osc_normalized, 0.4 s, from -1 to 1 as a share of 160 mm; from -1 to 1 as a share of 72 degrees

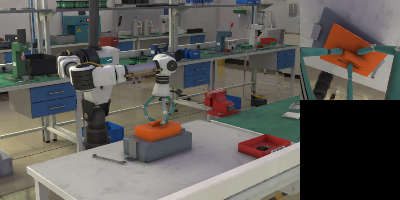R 522 -65 110, -1 -6 -100, -12 -99 6, 45, tips 0 -30 172, 25 14 167, -24 14 167. Base. Camera 1727 -1413 671, -67 71 -23, 73 68 -1

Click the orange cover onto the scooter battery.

[0.009, 0.006, 0.427, 0.047, -0.008, 0.000, 0.36, 0.000, 0.000, 0.000, 0.000, 0.000, 0.000, 0.000, 0.000, 0.000, -0.002, 0.001, 0.000]
